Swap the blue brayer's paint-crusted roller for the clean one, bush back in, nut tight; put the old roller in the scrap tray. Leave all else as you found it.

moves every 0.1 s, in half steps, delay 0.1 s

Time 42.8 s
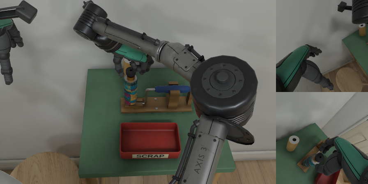C549 R497635386499600501597501525043t515518624i524576626m506576626r490540566l479539560e535577316 L432601359500600500515500401096t515512623i521394624m504394625r487393622l472396602e362578299

R498498498498610498500e401510531
R498500498498600498500e407512521
R498498498498582500500
R498494498500546500500
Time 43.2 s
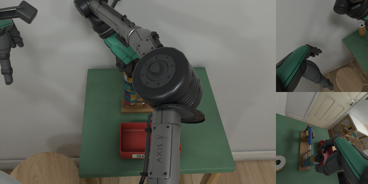C549 R497635385500600499586500449043t515518624i524576626m506576626r490540566l479539560e514579323 L432601359500600500515500401096t515512623i521394624m504394625r487393622l472396602e362578299

hold
R500498500
hold
hold
R500500502t500504500i500495500m500496500
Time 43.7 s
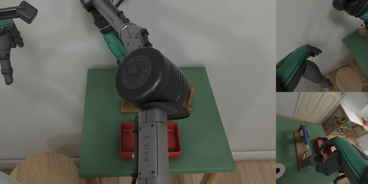C549 R497635385500600500579500439043t515518624i524576626m506576626r490540566l479539560e507580323 L433601359500600500515500401096t515512623i521394624m504394625r487393622l472396602e362578299

R500500504t500509500i500490500m500490500
Rt500512500i500487500m500487500
Rt500511500i500488500m500488500
R500498500t500503500i500493499m500494499
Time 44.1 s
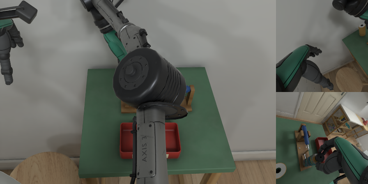C549 R497635386500600500579500439026t515525624i524567626m506567626r490540566l479539560e506580323 L432601359501600500515500401096t515512623i521394624m504394625r487393622l472396602e362578299

R500500500500496500500t501503499i499498499m500498499
R500500500502474500500t501509497i499497498m500497497r500500498l500500498
R500498500502446500500t501514496i498495498m500495497r500500497l501500497e533452481
R502498498500418500500i499493498r500500497
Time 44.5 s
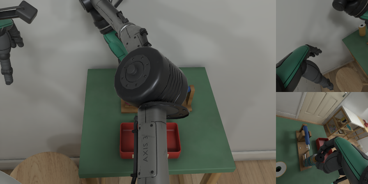C549 R497635386500600500584500445023t515526624i524565626m506564626r490540565l479539559e508578323 L432601359501600500515500401096t515512623i521394624m504394625r487393622l472396602e362578299

R502498498500398500500t500513497i499492498m500494498r500500497l501501497
R502498498500388500500r500500497e597466463
R502498498500388500500r500500497l500500498e609498467
R502498498500388500500r500500497l500500498e615522465
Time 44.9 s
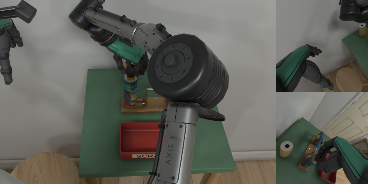C549 R497635386500600500599500513022t516527624i524564625m507563625r490540561l479540555e523568316 L432601359501600500515500401096t515512623i521394624m504394625r487393622l472396602e362579299

R502500498500388500500
R502498500502388500500r500501498l500501498e599516445
R500498498502388500500
R500500498500388500500
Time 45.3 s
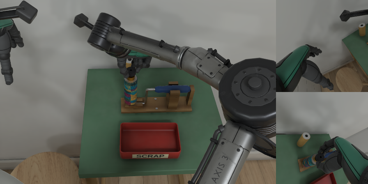C549 R497635386500600499556500583022t516527624i524564626m507563625r490540558l479540553e546572307 L433601359501600500515500401096t515512623i521394624m504394625r487393622l472396602e362579299

R502500498500388502500t499512497r500501499l500501499e565538454
R502500500500396502500
R502500500500406502500
R502500502500410502500r499501499l500500499
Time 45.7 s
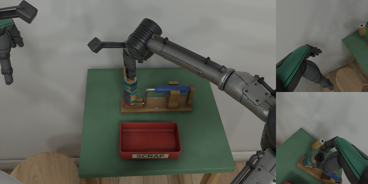C549 R497635385501600500478500598022t515527624i524564626m507564625r490541557l478542552e559579298 L433600358501600500515500401096t515512623i521394624m504394625r487393622l472396602e362578299

R502500502500410502500e504546514
R502500502498408502500
R502500500498402502500e473550543
R500500500498396502500
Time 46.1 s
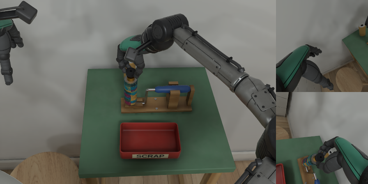C549 R497635385501600500422501563022t515527624i524564626m507563625r490542556l478542551e560587300 L432601359500600500515500401096t515512623i521394624m504394625r487393622l472396602e362579299

R500502498496390502500
R500500498498388502500e406504577
R500502498498388500500
R500500498498392500500
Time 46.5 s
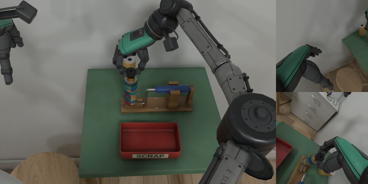C549 R497635386500600501401500488021t515528624i524565626m507564625r490542556l478542551e547593313 L432601359500600500515500401096t515512623i521394624m504394625r487393622l472396602e362579299

R500500496496428500500
R500496496496470500500
R500494496t502509498r500501499
R500490496498500498500t502507498i499494498m499495498
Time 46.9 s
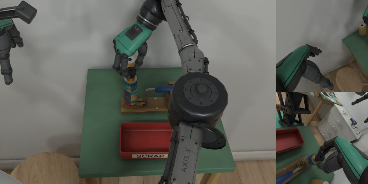C549 R497634386499600501421500439021t513528624i524565626m507564625r490542556l478542551e528593323 L432601359501600500515500401096t515512623i521394624m504394625r487393622l472396602e362578299

R500492498
hold
Rt501509498m500497499
hold
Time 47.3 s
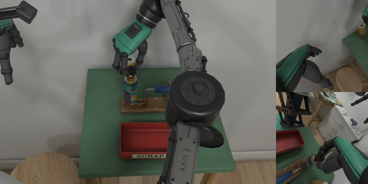C549 R497633385500600500421500439022t514527624i524564625m506563625r490543556l478542551e526592323 L432601359501600500515500401096t515512623i521394624m504394625r487393622l472396602e362578299

hold
R500492498
R500482500
R500458500
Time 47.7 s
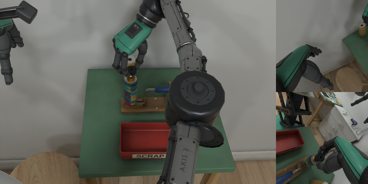C549 R497633385500600500421500439022t514527624i524564625m506563625r490543556l478542551e526592323 L433601359501600500515500401096t515512623i521394624m504394625r487393622l472396602e362578299

R498436498500502500500e480466501
R494436498500512500500
R490452498500526500500
R484490502500548500500
